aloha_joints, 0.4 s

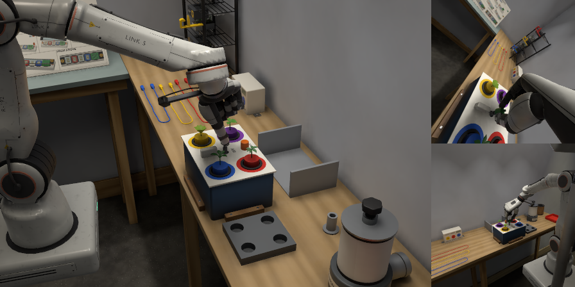R joints 8 -2 116 -115 -71 82, 539 71 167, 26 -2 -96, 12 99 1, 3, tips 22 50 176, 24 85 177, 10 64 89, -14 61 79, -31 60 72. Torso joints 470. Base. Camera 303 -970 800, 17 83 -52, 97 -22 -3
[0.142, -0.027, 2.019, -2.011, -1.244, 1.436, 0.02, 0.022, 0.050, 0.176, 0.024, 0.085, 0.177, 0.010, 0.064, 0.089, -0.014, 0.061, 0.079, -0.031, 0.060, 0.072, 0.470, 0.000, 0.000, 0.000]

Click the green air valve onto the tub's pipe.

[0.139, -0.022, 2.047, -2.016, -1.209, 1.399, 0.00, 0.027, 0.079, 0.166, 0.027, 0.060, 0.168, 0.010, 0.064, 0.089, -0.014, 0.061, 0.079, -0.031, 0.060, 0.071, 0.470, 0.000, 0.000, 0.000]
